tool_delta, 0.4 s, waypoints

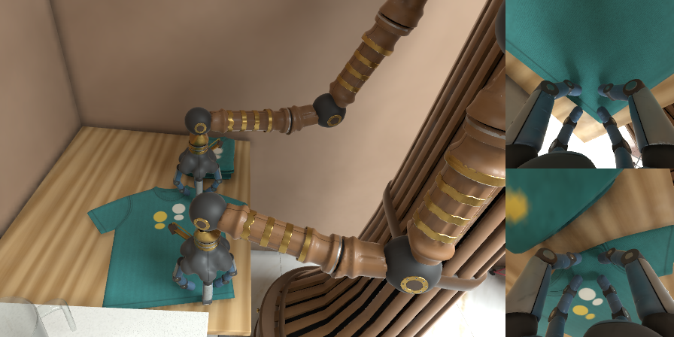R -98 800 826, 0 100 0, 18 0 -98, 49, tips 0 -35 179, 35 0 179, 0 35 179, -35 0 179. L -35 799 475, 0 100 0, -19 0 98, 49, tips 0 35 179, 34 0 179, 0 -34 179, -35 0 178. Camera 827, 7 63 77, 99 -12 0

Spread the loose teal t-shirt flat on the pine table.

R500501505500500500501t500500499i501500500m500501500r499500500 L500500506500500500499t500500500i501500500m500499500r500500500
